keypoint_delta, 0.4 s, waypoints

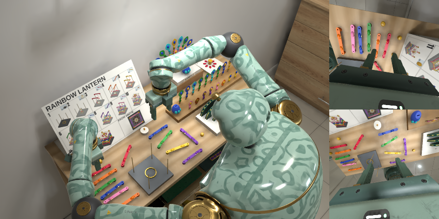R -11 929 789, 0 100 -1, 77 0 64, 63. L -267 1067 649, 1 100 -1, -60 1 80, 44. Base. Camera 1166, 0 76 65, 100 0 0

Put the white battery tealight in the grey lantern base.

R431617569487500521510500484 L492522508497499502497501502 B500500500
